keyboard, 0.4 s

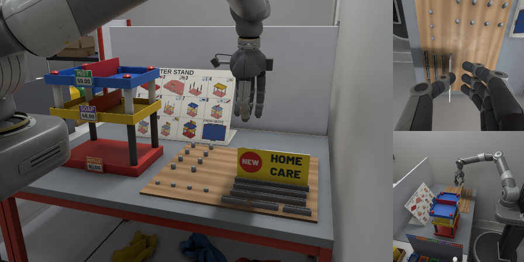R 139 271 942, 1 100 6, 32 -6 95, 12, tips 0 -19 176, 30 17 178, 0 17 178, -30 17 178. Base. Camera 491, 0 33 94, 100 1 0

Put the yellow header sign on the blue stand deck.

> d60 f50 s42 i1
